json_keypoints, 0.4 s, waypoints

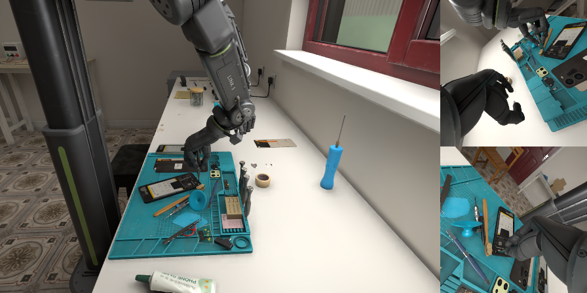R 305 -224 823, -1 13 -99, -100 0 1, 1, tips 13 29 105, 19 39 105, 6 47 106, -8 35 52, -18 33 47. L 434 -70 845, -6 0 -100, -13 99 1, 14, tips 14 -21 91, 14 -59 92, 5 -37 63, -8 -33 55, -18 -33 50. Base. Camera 324 -808 1180, 6 89 -45, 100 -6 2
{"right": {"points": [306.3, -239.6, 942.4, 316.0, -224.0, 823.4, 294.9, -224.0, 823.5], "thumb": [12.5, 29.4, 104.8], "index": [19.0, 39.5, 104.7], "middle": [5.7, 46.7, 106.0], "ring": [-8.3, 34.7, 51.6], "little": [-18.3, 33.3, 46.6]}, "left": {"points": [440.8, -70.0, 965.2, 431.8, -53.1, 845.5, 436.2, -87.2, 845.3], "thumb": [14.0, -20.6, 90.6], "index": [14.2, -58.5, 91.8], "middle": [5.4, -36.7, 62.5], "ring": [-8.0, -33.4, 55.4], "little": [-18.1, -32.8, 49.7]}, "base": [0.0, 0.0, 0.000]}

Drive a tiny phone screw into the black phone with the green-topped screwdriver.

{"right": {"points": [306.3, -239.1, 943.7, 315.4, -223.8, 824.6, 295.4, -223.9, 824.7], "thumb": [11.8, 33.0, 103.9], "index": [19.0, 39.3, 104.6], "middle": [5.6, 44.2, 104.9], "ring": [-8.3, 34.8, 51.6], "little": [-18.1, 33.3, 46.5]}, "left": {"points": [441.3, -70.6, 965.0, 432.3, -53.7, 845.3, 436.6, -87.7, 845.1], "thumb": [14.0, -20.4, 90.6], "index": [13.6, -57.9, 92.0], "middle": [5.4, -36.7, 62.6], "ring": [-8.1, -33.5, 54.9], "little": [-17.8, -32.3, 49.9]}, "base": [-0.1, 0.1, 0.000]}
